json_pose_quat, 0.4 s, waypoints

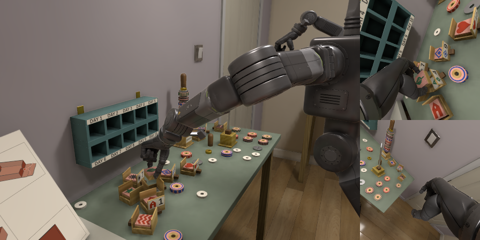R 420 -321 404, 0 0 -100, 87 50 0, 35, tips 15 13 124, 15 81 126, 6 43 74, -10 40 66, -22 39 59. L 348 557 85, 7 30 -95, -98 21 0, 24, tips 15 -20 124, 15 -74 125, 6 -45 63, -10 -42 56, -22 -42 50. Base. Camera -317 993 499, 73 -61 -29, -64 -77 -1
{"right": {"position": [0.420, -0.321, 0.404], "rotation": [0.001, -0.501, -0.865, 0.002], "gripper": 0.035, "thumb": [0.015, 0.013, 0.124], "index": [0.015, 0.081, 0.126], "middle": [0.006, 0.043, 0.074], "ring": [-0.010, 0.040, 0.066], "little": [-0.022, 0.039, 0.059]}, "left": {"position": [0.348, 0.557, 0.085], "rotation": [0.123, -0.622, 0.767, 0.097], "gripper": 0.024, "thumb": [0.015, -0.020, 0.124], "index": [0.015, -0.074, 0.125], "middle": [0.006, -0.045, 0.063], "ring": [-0.010, -0.042, 0.056], "little": [-0.022, -0.042, 0.050]}, "base": [0.000, 0.000, 0.000]}

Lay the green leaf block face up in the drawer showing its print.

{"right": {"rotation": [0.002, -0.501, -0.865, 0.001], "thumb": [0.014, 0.012, 0.124], "middle": [0.006, 0.044, 0.073], "ring": [-0.010, 0.040, 0.065], "little": [-0.021, 0.039, 0.059]}, "left": {"position": [0.348, 0.557, 0.081], "rotation": [0.124, -0.621, 0.768, 0.098], "gripper": 0.009, "thumb": [0.016, -0.033, 0.121], "index": [0.017, -0.060, 0.123], "ring": [-0.011, -0.043, 0.056]}}
